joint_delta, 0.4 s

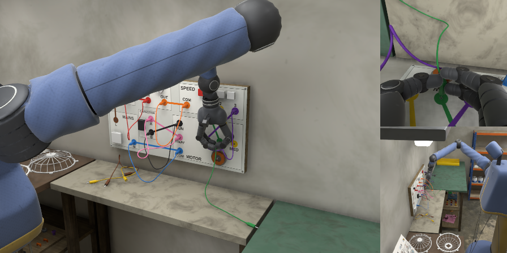R joints 120 44 -126 103 -64 6 52, 832 -328 1021, 21 0 -98, -8 100 -2, 0, tips 0 -13 159, 15 3 161, -15 12 161. Torso joints 699. Base. Camera -398 -933 1526, 83 48 -29, 50 -87 -1

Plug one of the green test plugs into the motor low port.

R498496501491500504494500t500524481i500481486m500478486 B500500500
